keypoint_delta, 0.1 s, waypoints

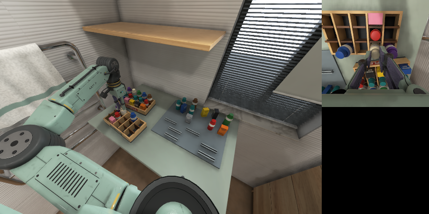R -231 439 466, 0 100 0, -80 0 59, 20. Base. Camera 547, 0 69 72, 100 0 0

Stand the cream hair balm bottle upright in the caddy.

R501499500507501495490500507 B500501500
